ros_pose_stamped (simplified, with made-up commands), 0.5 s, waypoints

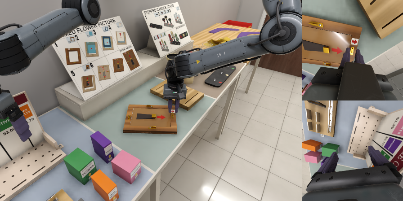R 599 -227 210, 2 4 -100, 25 -97 -3, 94. L 109 86 52, 0 0 -100, -41 91 0, 19. Base. Camera 755 289 589, -73 -36 -59, -44 90 0
right_pose: {position: {x: 0.5986, y: -0.2271, z: 0.2095}, orientation: {x: -0.992, y: -0.126, z: -0.013, w: 0.016}}
right_gripper: {position: 0.0940}
left_pose: {position: {x: 0.1088, y: 0.0857, z: 0.0522}, orientation: {x: -0.208, y: 0.978, z: 0.000, w: 0.000}}
left_gripper: {position: 0.0187}
base: {forward: 0.0000, left: 0.0000, turn_left: 0.000}

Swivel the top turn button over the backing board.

right_pose: {position: {x: 0.5986, y: -0.2271, z: 0.2095}, orientation: {x: -0.992, y: -0.127, z: -0.013, w: 0.016}}
left_pose: {position: {x: 0.1093, y: 0.0847, z: 0.0356}, orientation: {x: -0.208, y: 0.978, z: 0.000, w: 0.000}}
left_gripper: {position: 0.0000}
